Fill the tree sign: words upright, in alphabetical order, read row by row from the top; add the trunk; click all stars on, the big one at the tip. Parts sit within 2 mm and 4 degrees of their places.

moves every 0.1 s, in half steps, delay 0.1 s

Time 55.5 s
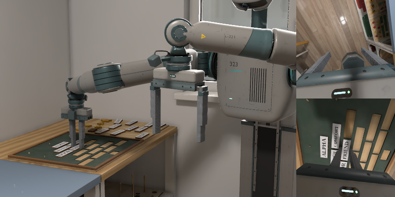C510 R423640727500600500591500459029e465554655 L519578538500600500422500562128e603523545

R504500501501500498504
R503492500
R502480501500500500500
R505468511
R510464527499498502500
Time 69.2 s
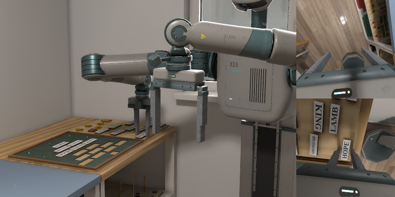C510 R492639775500600500591500458042e446550708 L519578538500600500422500562128e603523545

hold
hold
R502498501
hold
hold
R502498501500500500482
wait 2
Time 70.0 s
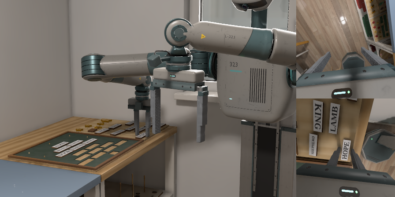C510 R492640775500600500591500458030e446550708 L519578538500600500422500562128e603523545

hold
R503492500
R503484500500500500493
R496474492
R482470480
R461468458
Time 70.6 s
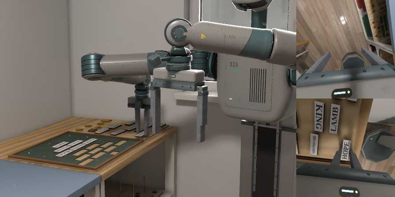C510 R492638775500600500591500458029e446550708 L519578539500600500422500562128e603523545

R435472432
R413478409e532468348
R394484390e546466329
R385488379
R378492374
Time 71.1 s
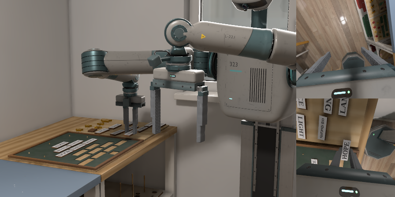C510 R477633760501600500591500458029e450544686 L519578538500600500422500562128e603523545

R376494370499498502500
R376498370
R375498369
R376502370500498503500
R381504374
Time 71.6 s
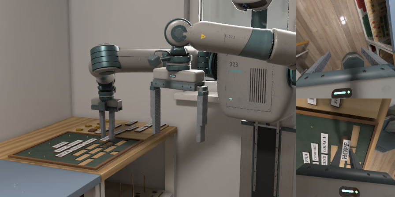C510 R452633735501600500591499459029e463538658 L519578538500600500422500562128e603523545

R391508383
R406512401
R424516421499498502500
R445516443
R465514463
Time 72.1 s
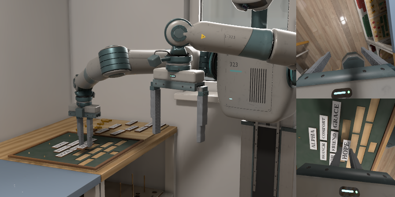C510 R432635715501600501591500459029e472538646 L519578538500600500422500562128e603523545

R482508477
hold
hold
R500498500
hold
hold
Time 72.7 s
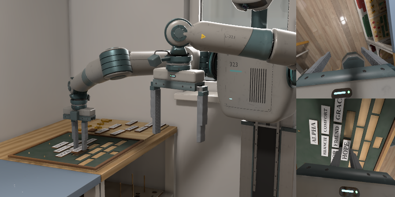C510 R429637711500600500592500460029e473540645 L519578538500600500422500562128e603523545

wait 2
R503500502
R502506504500502500500
R502510504
R502512501
R502512501
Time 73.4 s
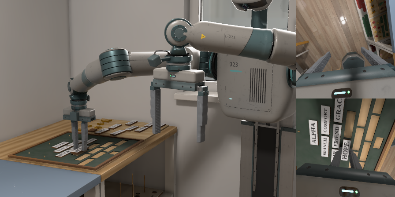C510 R428638711500600500591500459029e472541645 L519578538500600500422500562128e603523545

R503510500
R504506501
hold
hold
hold
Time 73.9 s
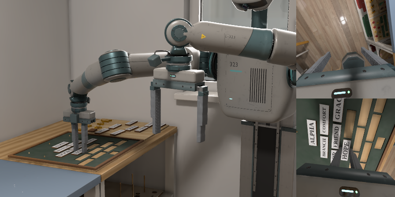C510 R428640711500600500591500459029e472542645 L519578538500600500422500562128e603523545

hold
R504500501500500500510
R504500501500500500504
R502492501
R499480502
R506468509
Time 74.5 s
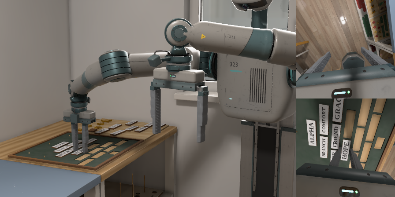C510 R429640711500600500591500459033e472542645 L519578538500600500422500562128e603523545

R514464525
R527468551
R541474581500502500500
R555480608e457484557
R566484631e445492577
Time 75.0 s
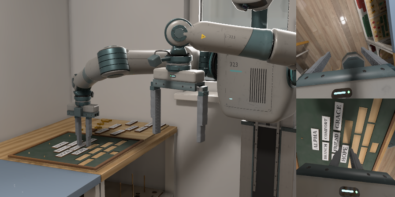C510 R434634721500600500591500459033e469538650 L519578538500600500422500562128e603523545

R573488643500502500500
R577492651500504500500
R579494652
R579496652
R577498653501504498500
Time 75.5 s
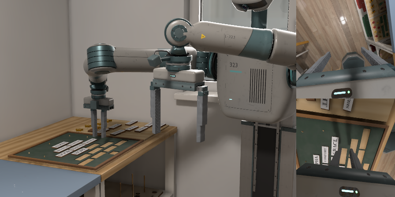C510 R446633747500600500590500457033e459538666 L519578538500600500422500562128e603523546

R579498652
R577498653
R579496652502502501500
R579498654502504501500
R579498652
